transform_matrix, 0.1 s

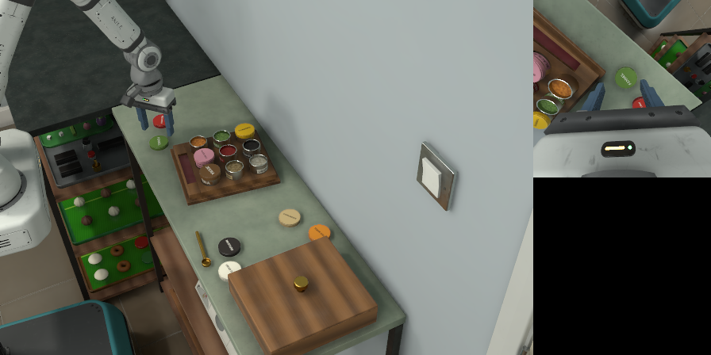R 472 142 63, 1 -1 -100, -74 67 -1, 64. Base. Camera 319 -1281 1186, 22 70 -68, 94 -33 -4
matrix: -0.669 -0.743 0.009 0.472 -0.743 0.669 -0.009 0.142 0.001 -0.013 -1.000 0.063; gripper: 0.064
base: 0.000 0.000 0.000

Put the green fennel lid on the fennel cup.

matrix: -0.669 -0.743 0.006 0.469 -0.743 0.669 0.002 0.149 -0.006 -0.003 -1.000 0.048
